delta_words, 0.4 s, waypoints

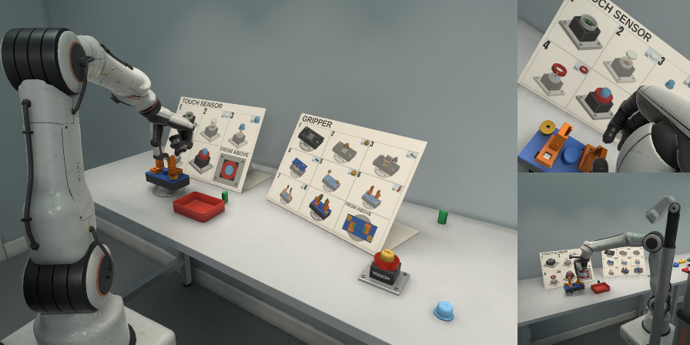R -286 396 1119, -3 100 4, 62 -1 78, 14, tips 25 42 155, 25 90 157, 9 64 98, -14 59 87, -31 55 80. Base. Camera 521, 0 37 93, 100 1 0

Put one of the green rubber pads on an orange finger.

R right 2 up 27 near 2 ccw 2 close 2t500501500i500499500m499499507r500499505l501500505 B500500500
